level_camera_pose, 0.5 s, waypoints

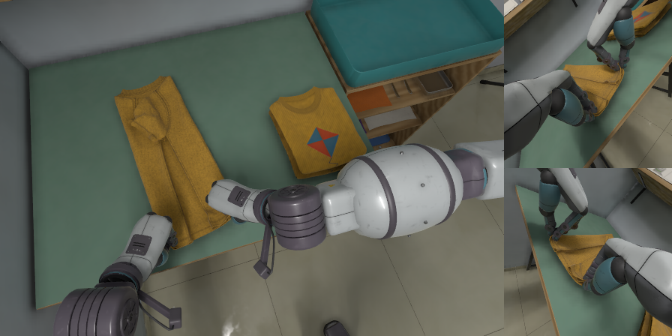R -38 673 169, -5 100 9, -85 -9 53, 0, tips 19 48 154, 25 65 155, 6 62 154. L -178 672 96, -4 99 10, -9 9 -99, 0, tips 22 -49 154, 36 -59 154, 6 -62 154. Base. Camera 721, 2 93 38, 100 -2 0
R491668292495600509415491553000t500500500i500500500m500500500 L455668274496599510491509401000t500500500i500500500m500500500 B500500500

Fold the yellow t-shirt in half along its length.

R492667289494599512417488554000t506530488i504479492m501492496 L457667271495599512493512401000t502470488i492515494m501508496
